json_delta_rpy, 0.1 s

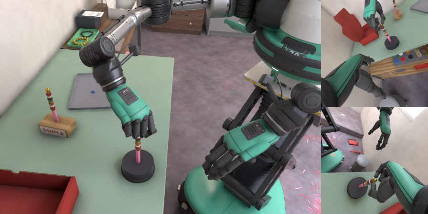R 545 -162 156, 0 1 -100, -12 99 1, 8, tips 18 30 106, 18 63 108, 7 43 74, -10 40 66, -21 39 60. L 437 52 147, 1 -1 -100, -86 51 -1, 96, tips 15 12 123, 21 -106 124, 4 -106 125, -13 -107 122, -28 -104 102. Camera 829 191 617, -55 -54 -64, -72 69 5

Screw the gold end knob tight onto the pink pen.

{"right": {"position": {"x": 0.1, "y": 0.0, "z": 0.0}, "grip": 0.04, "thumb": {"thumb_x": 0.3, "thumb_y": 5.6, "thumb_z": 0.0}, "index": {"index_x": 0.0, "index_y": -5.0, "index_z": 0.0}}, "left": {"position": {"x": 0.1, "y": 0.0, "z": 0.0}}}
